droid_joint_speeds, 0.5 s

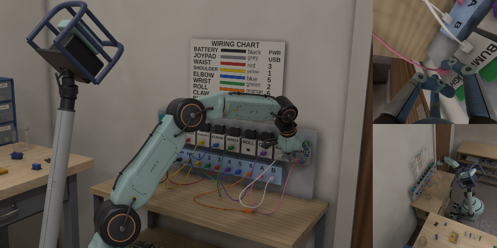R joints 37 20 66 29 57 -45, 601 -318 166, 53 -4 -85, 85 1 53, 33, tips 0 28 102, 20 11 146, -20 11 146. Torso joints 48. Base. Camera -941 -800 652, 83 51 -22, 53 -85 1

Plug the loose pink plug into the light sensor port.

[0.00, -0.01, 0.03, -0.02, -0.02, -0.01, 0.81, 0.000, 0.000, 0.000, -0.016, -0.008, 0.002, 0.016, -0.010, 0.002, 0.000, 0.000, 0.000, 0.000]
